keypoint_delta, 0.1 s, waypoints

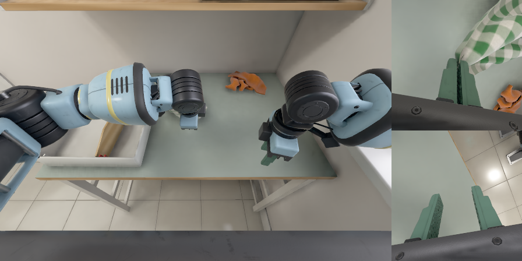R 202 380 209, 1 100 0, -27 0 -96, 40. L -14 387 353, 3 89 45, 4 -45 89, 3. Base. Head 0 52. Camera 1279, 0 79 61, 100 0 0

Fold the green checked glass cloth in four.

R502502507497500500503500499 L493474491509496505506501498 B501500500
